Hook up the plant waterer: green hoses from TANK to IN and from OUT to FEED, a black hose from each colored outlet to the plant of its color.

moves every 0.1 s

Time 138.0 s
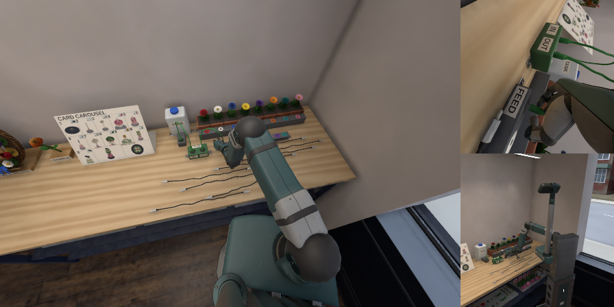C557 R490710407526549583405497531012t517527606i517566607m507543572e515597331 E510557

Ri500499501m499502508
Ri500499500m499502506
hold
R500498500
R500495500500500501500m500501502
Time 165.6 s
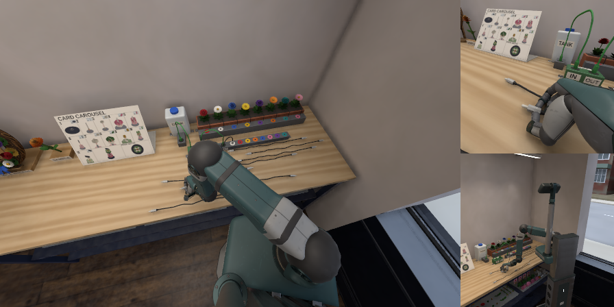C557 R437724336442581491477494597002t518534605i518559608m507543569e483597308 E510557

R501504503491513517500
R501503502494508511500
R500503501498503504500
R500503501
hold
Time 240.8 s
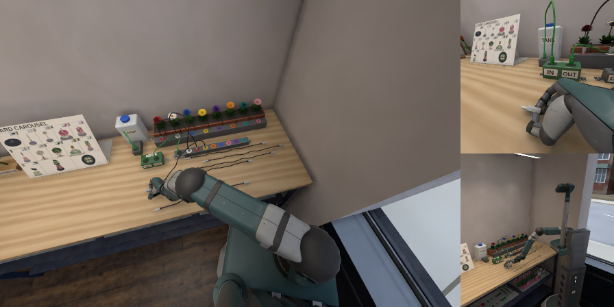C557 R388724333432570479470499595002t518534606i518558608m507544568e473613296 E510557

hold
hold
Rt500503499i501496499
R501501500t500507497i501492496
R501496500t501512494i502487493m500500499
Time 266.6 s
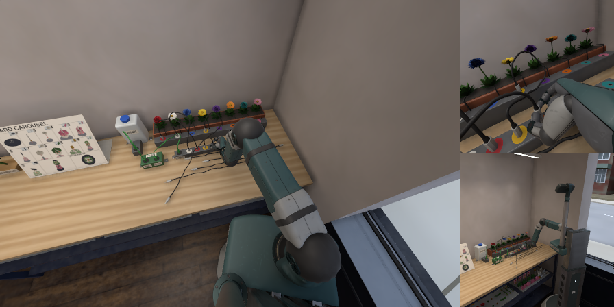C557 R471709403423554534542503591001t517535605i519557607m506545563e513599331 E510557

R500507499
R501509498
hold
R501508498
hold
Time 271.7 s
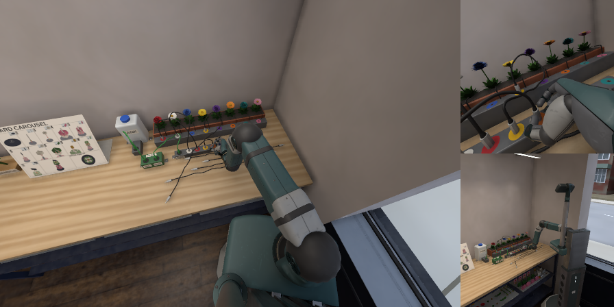C557 R473710402421548539542495591011t518529606i517565608m506544571e513605332 E510557

R517486491500502499500m500499504
R527484483500502497500m500500502
R534483475500502493500m500500501
R531480466499499488500
R522475460499495484500
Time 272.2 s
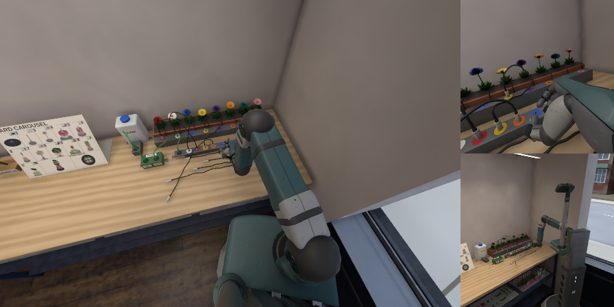C557 R488700388429558539541489590010t517529606i518565608m506544574e519590331 E510557

R500468461499490483500
R479463466499486483500
R467463468499483483500
R461466469499482484500
R458473468500480484500
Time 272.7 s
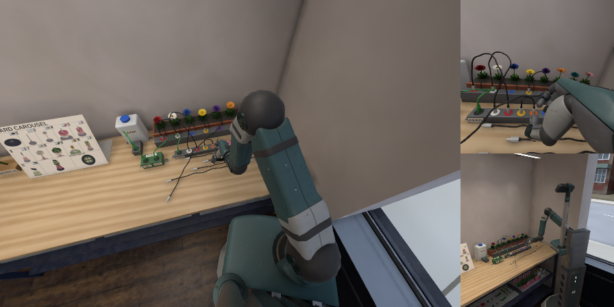C557 R476682370442579521510482598010t517529606i518565608m506544574e516564316 E510557

R456483467501479484500
R456494468501478484500
R456503468501478484500
R456509468502478485500
R457511468502478486500
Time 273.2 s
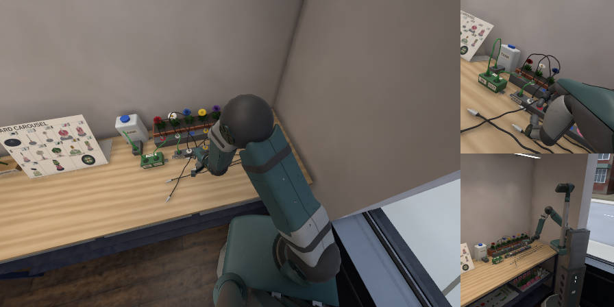C557 R454683352464593504465482592010t517529606i518565608m506544574e507557303 E510557

R458512468503478486500
R458514468503478487500
R458518468503478487500
R459522468504478487500
R461529469504478489500
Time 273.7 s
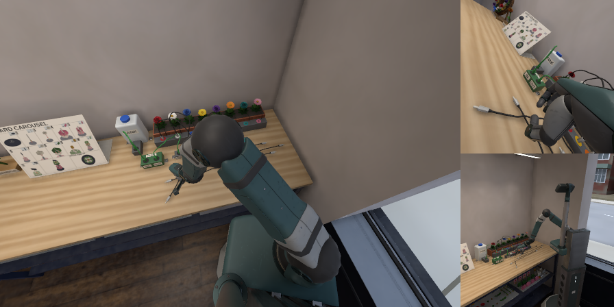C557 R433694335488599501427491567010t517529606i518565608m506544574e494563297 E510557

R463536470504480490500
R467539474504482491500
R473537479503485493500
R481530484502489495500
R488521488502493497500
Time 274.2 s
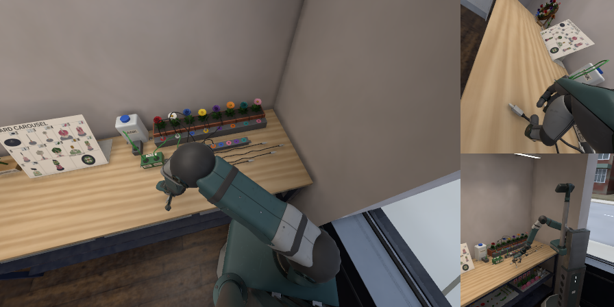C557 R420712324502600505410500543010t517529606i518565608m506544574e480579294 E510557

R493510494501497499500
hold
hold
hold
R500509498500499500500
R499518497501498500500
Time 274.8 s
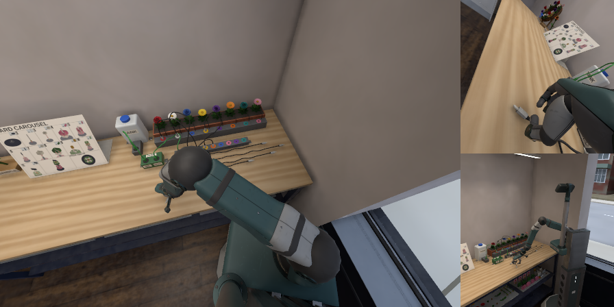C557 R418716323503600506409500541010t517529606i518565608m506544574e478583293 E510557

R499520498
R499517499t500505501i500495500
R500512499
R500508499t500504500i501495500
R500505500i501495500
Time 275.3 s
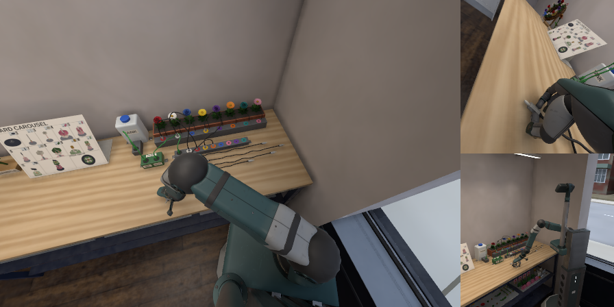C557 R418724322503600506408500540004t517533607i518560608m506544574e476590294 E510557

Rt500498500i500497500
Rt500499499i500499499m500500499
Rm500500497
Rt500503499i500498499
R501501500m500500497
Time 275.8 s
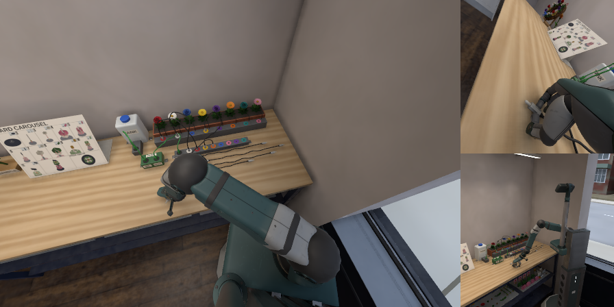C557 R418724323502600506408500540004t517532606i518559607m506544572e476591294 E510557

Rm500500497
R501501500499501501500
R502501501496509505500
R502502502492517511500
R501502503490520514500
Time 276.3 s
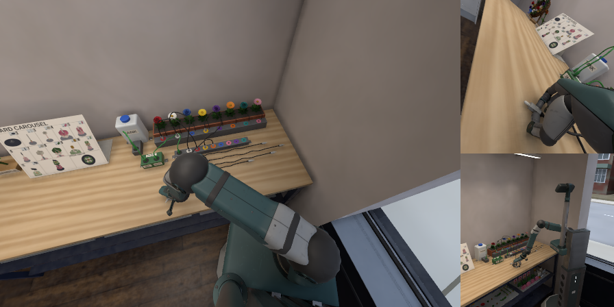C557 R418724323494600500415495552002t517534606i518559608m506544569e476592295 E510557

R501502503489520514500
R501502503489520515500
R501503503488520516500
R501503502488519516500t501500500
R501504503488518516500
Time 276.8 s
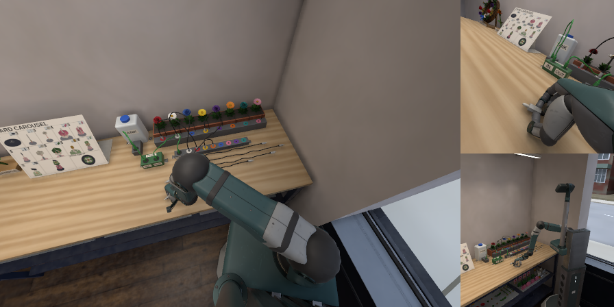C557 R417724324461591486445489583002t517534605i518559608m506544569e476595297 E510557

R500504503487518517500
R500504503486517517500
R501504503486517517500
R501503503487515517500
R501503502492509511500
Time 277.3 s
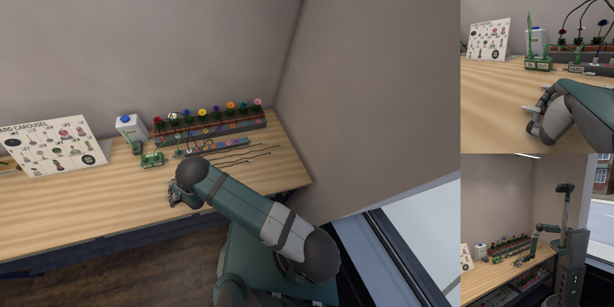C557 R416724325431571482474499596002t518533605i518558607m506544568e476602299 E510557

hold
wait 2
R500502500
R500501500t500504498i501495498
R500495500t501509496i502490495m500500499
R500487500t501514493i503486492m500501498
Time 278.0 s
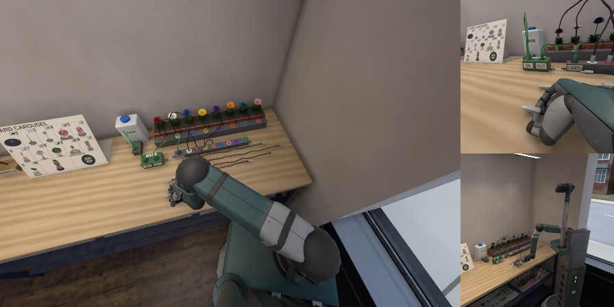C557 R417723325431570482475500597001t518534605i519558607m507544568e476602299 E510557

R502475503501500500500t501514493i503486492m500500497
R505465507503499499500m500500497
R510455512506499497500m500500497
R513448517507499496500m500501498
R515446519508498496500
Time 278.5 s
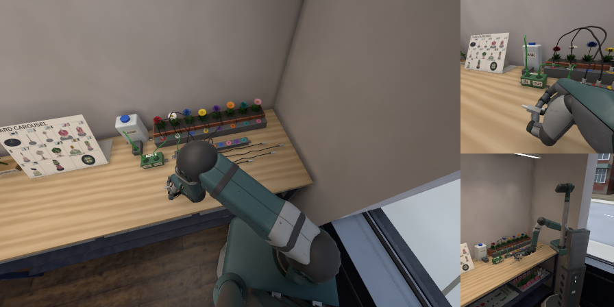C557 R420706329433573486474494596001t518534606i519557607m507544564e482582299 E510557

R516447521510498495500
R521452527512498493500
R526460534514498491500
R531472540517497489500
R534483544519497487500
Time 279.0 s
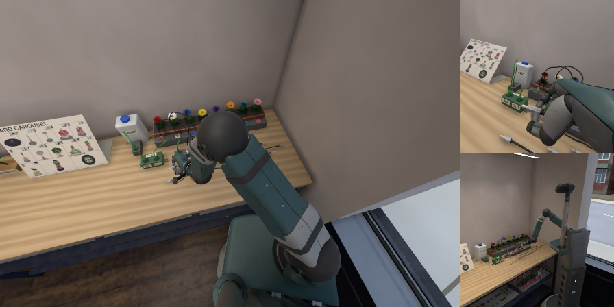C557 R434679348445584504467474591001t518534606i519557607m507545563e497562300 E510557

R536491547519497485500
R537495548518497484500
R537496549518497483500
R538496549518497482500
R539496548518497481500
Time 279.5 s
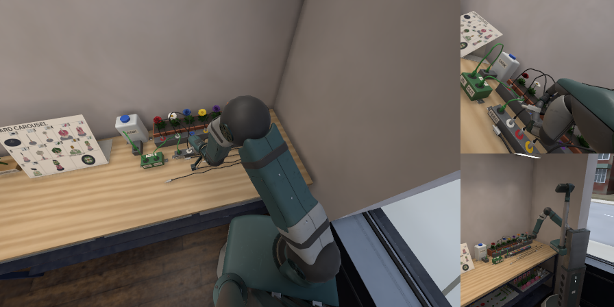C557 R452676372469590530453458577001t518534606i519557607m507545563e508561308 E510557

R538496548517497481500
R538496548516497480500
R539496548516497479500
R538496548515497479500
R538497547514497478500
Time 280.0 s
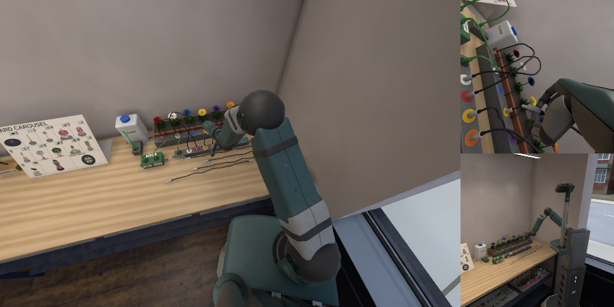C557 R476674402502581558430460559001t518534606i519557607m507545563e517565317 E510557

R538497547514497477500
R538499547513497477500
R536508546512497478500
R534520543511497479500
R528534537509498482500
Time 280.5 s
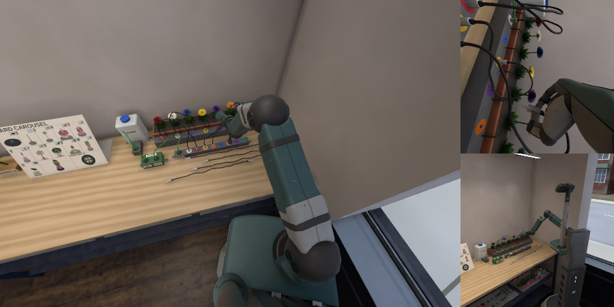C557 R494675426526561575415478548001t518534606i519557607m507545563e524576327 E510557

R522543530507498485500
R516541522505499489500
R511534515504499492500
R506524509502499495500
R503515506501500497500
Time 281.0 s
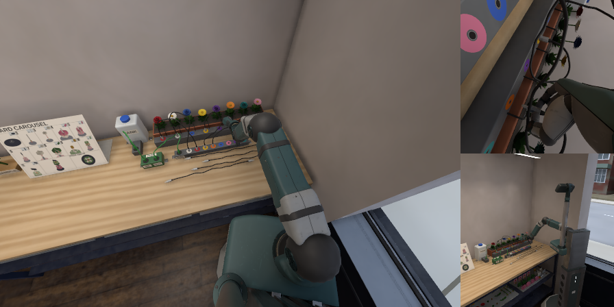C557 R505695440537545581410494544001t518534606i519557607m507545563e526598335 E510557

R502507503
hold
R499501499500500500500
hold
hold
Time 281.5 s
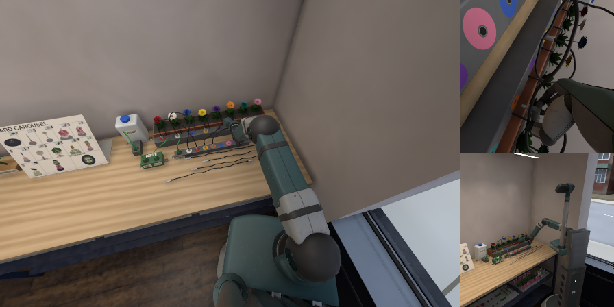C557 R505697441537544581410495544001t518534606i519557607m507545563e526601336 E510557

hold
R500502500497501501500t501516491i503484491
R500505501495502503500t502517491
R501506501i504484490
R500507500i503483489
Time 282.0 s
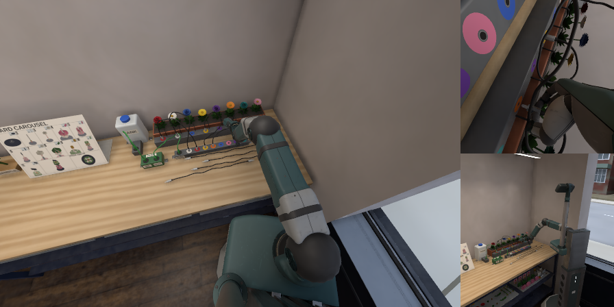C557 R505699441537549579411495545001t518534606i519557607m507545563e526601336 E510557

R500507500499500500500
R500507500
R500508499
R500509499
R501508499
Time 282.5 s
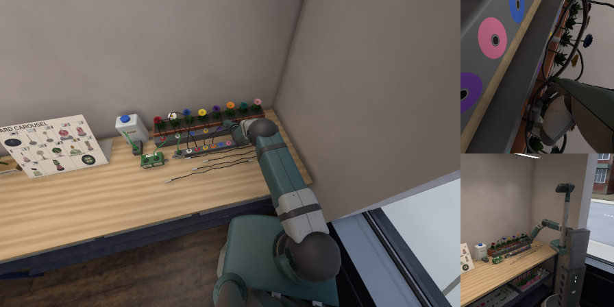C557 R505703441537550578411495545001t517534606i519557608m507545563e526605337 E510557

hold
hold
hold
R501506500t503519489i504482488
R501508500
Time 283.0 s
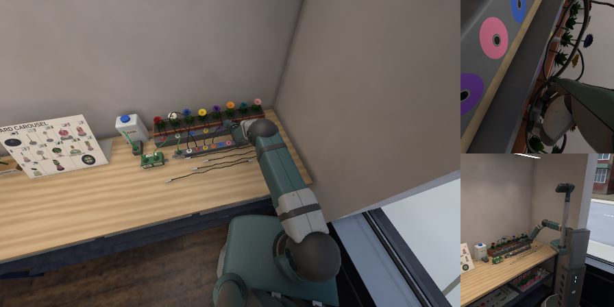C557 R505703441537550579411495545001t517535606i519557607m507545563e526605337 E510557

R501511499
R501514499
R502516499
R502517499
R502514499
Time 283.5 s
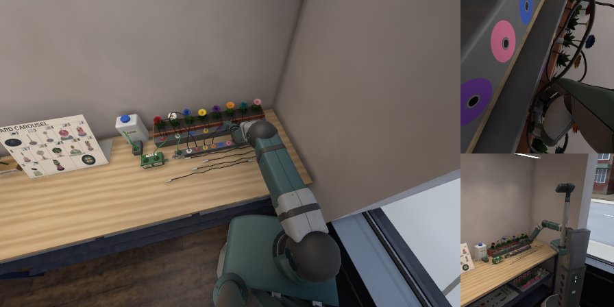C557 R504705441537549579411494545001t515535605i519557607m507545563e525608337 E510557

hold
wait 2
R502514499
R503517499
R503519498
R504518499
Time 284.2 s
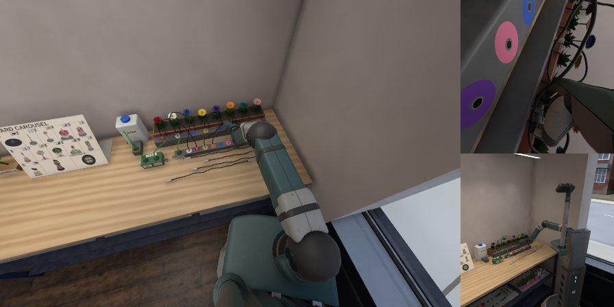C557 R505706442537549579411494545000t513535605i518557607m507545563e525609338 E510557

R504517500
R502513500
R500513499
R500514497
R502514495
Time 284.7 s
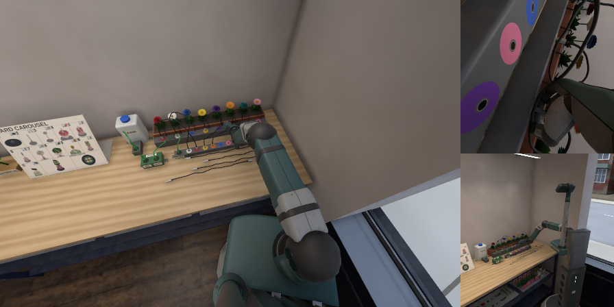C557 R504707441537549579411494545000t513535605i519557607m507545563e525609338 E510557

R504513496
R505513497
R504513498
R503513498
R502513498
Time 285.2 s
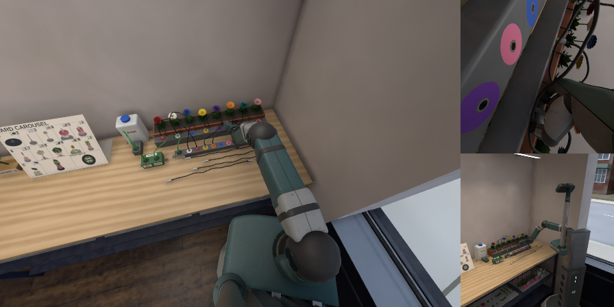C557 R505707441537549579411494546000t513536605i518557608m507545563e526609337 E510557

hold
hold
R502510498
R502507499t507518490
R502504499t506512494i503487492m500500502
R501501499t505502499i501499497m500499507
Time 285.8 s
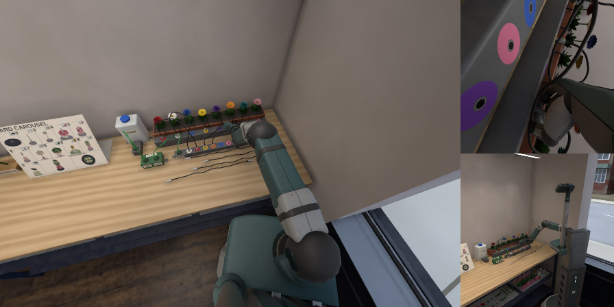C557 R505706441537550578411495545001t514535605i518557608m507545564e526608337 E510557

Rt504494501i499507500m500500508
R501501499t503492501i499508500m500499508
R501498500t502492502i499507501
R501495502i499506500m500500504
R500494503t500499500
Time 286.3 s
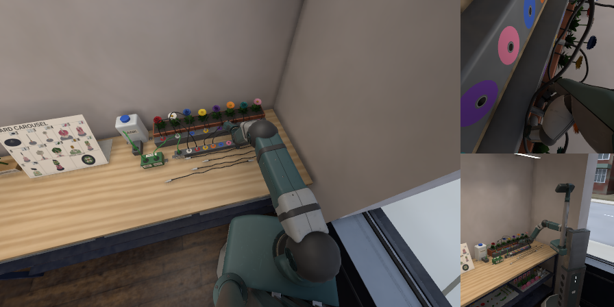C557 R505706440537550578411496545012t518527607i518564607m507543574e526607337 E510557

R500493503t499501500i499505501
R500493503
R501493504t500501500
Ri498505502m500500499
Ri498505503
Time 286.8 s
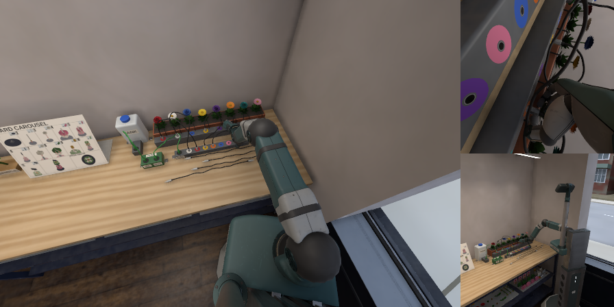C557 R505704440537550578411496545011t517528607i518565607m507544574e526605336 E510557

hold
R502498504500501501500
Ri499505502
hold
Rt500505499i500498501
R503495506t500505500i500496501
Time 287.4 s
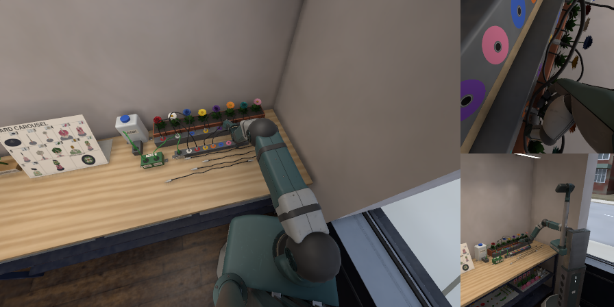C557 R504703440537550578411495545008t518530606i518564608m507544574e526604336 E510557

R503491507i501495500
Rt500499500i501494499
Rt500497500i501494500
Ri501495500
Ri501495500
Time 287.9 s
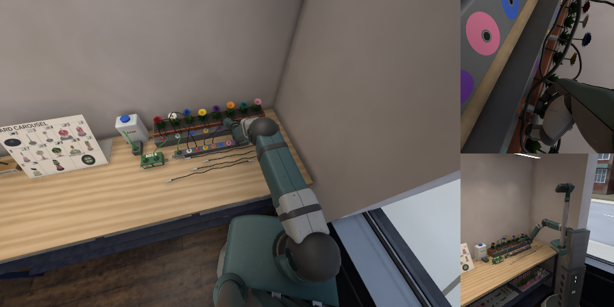C557 R505701441537550578411495546005t518529607i519555608m507544574e526603336 E510557

Ri500495499
Ri500497500
R501502500t500504499i500497498
R501504500t501510496i502493495m500500497
R501506499t502514494i503488492
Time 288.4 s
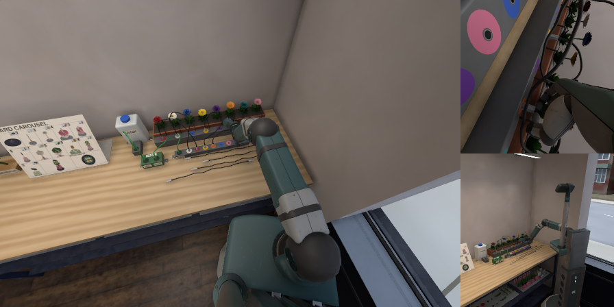C557 R505701442537550578411495546000t518534605i520552607m507544572e526604336 E510557

R502509498t501513494i502487492m500500497
R501513497i502487492m500500497
R501515497t502512494m500500497
R502515498m500500497
R503515499i503486492m500500497
